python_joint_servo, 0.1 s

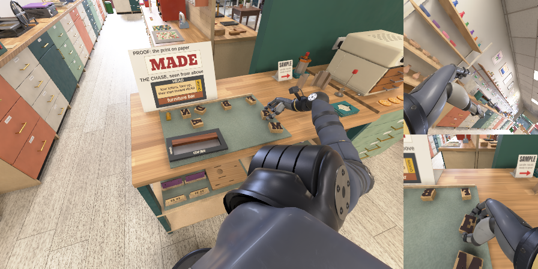R joints -38 45 68 74 86 -62 1, 261 -743 30, 45 35 -82, 62 -79 0, 29, tips 15 16 124, 15 76 125, 6 44 70, -10 40 61, -21 40 55. L joints 8 29 -10 138 -33 -50 127, 532 252 321, 90 -41 13, -35 -88 -33, 96, tips 15 12 123, 21 -106 124, 4 -106 125, -13 -107 122, -28 -104 102. Torso joints 690. Base. Head -49 47. Camera 102 -61 541, 45 -52 -73, -76 -65 0
right.servo_j([-0.664, 0.790, 1.194, 1.294, 1.509, -1.078, 0.014])
right.gripper.move(0.029)
right.move_thumb(0.015, 0.016, 0.124)
right.move_index(0.015, 0.076, 0.125)
right.move_middle(0.006, 0.044, 0.070)
right.move_ring(-0.010, 0.040, 0.061)
right.move_little(-0.021, 0.040, 0.055)
left.servo_j([0.145, 0.510, -0.171, 2.409, -0.576, -0.873, 2.220])
left.gripper.move(0.096)
left.move_thumb(0.015, 0.012, 0.123)
left.move_index(0.021, -0.106, 0.124)
left.move_middle(0.004, -0.106, 0.125)
left.move_ring(-0.013, -0.107, 0.122)
left.move_little(-0.028, -0.104, 0.102)
torso.move(0.690)
base.move(0.000, 0.000, 0.000)
head.move(-0.858, 0.819)

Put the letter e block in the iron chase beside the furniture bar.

right.gripper.move(0.014)
right.move_thumb(0.016, 0.034, 0.121)
right.move_index(0.017, 0.059, 0.122)
right.move_middle(0.006, 0.044, 0.067)
right.move_ring(-0.010, 0.040, 0.059)
right.move_little(-0.021, 0.040, 0.053)
head.move(-0.855, 0.819)
